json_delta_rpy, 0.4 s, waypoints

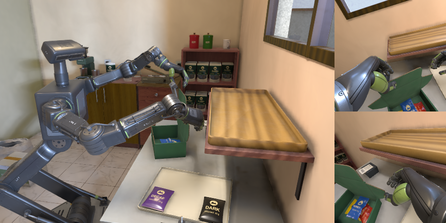R 624 -266 224, -1 69 -73, 100 3 1, 24, tips 15 28 124, 21 66 125, 4 67 125, -12 67 122, -28 68 109. L 612 -38 334, 15 -42 -89, -98 3 -18, 23, tips 15 -28 125, 21 -66 125, 4 -66 125, -12 -67 122, -27 -69 109. Base. Camera 416 -1259 636, 10 94 -34, 99 -11 0

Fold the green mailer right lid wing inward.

{"right": {"position": {"x": -0.5, "y": 21.3, "z": -20.9}, "rotation": {"roll": 0.3, "pitch": -0.3, "yaw": 0.4}, "thumb": {"thumb_x": -0.4, "thumb_y": -0.3, "thumb_z": 0.0}, "middle": {"middle_x": -0.1, "middle_y": -0.1, "middle_z": -0.2}, "little": {"little_x": 0.1, "little_y": 0.1, "little_z": 0.0}}, "left": {"position": {"x": 3.3, "y": 2.3, "z": -25.6}, "rotation": {"roll": -0.3, "pitch": -0.3, "yaw": 0.5}, "thumb": {"thumb_x": -0.1, "thumb_y": -0.1, "thumb_z": 0.0}, "index": {"index_x": 0.0, "index_y": 0.4, "index_z": 0.5}, "middle": {"middle_x": 0.0, "middle_y": -0.2, "middle_z": 0.1}, "ring": {"ring_x": 0.0, "ring_y": -0.8, "ring_z": 0.0}, "little": {"little_x": 0.1, "little_y": -0.5, "little_z": -0.1}}, "base": {"forward": 0.1, "left": 0.0, "turn_left": 0.0}}
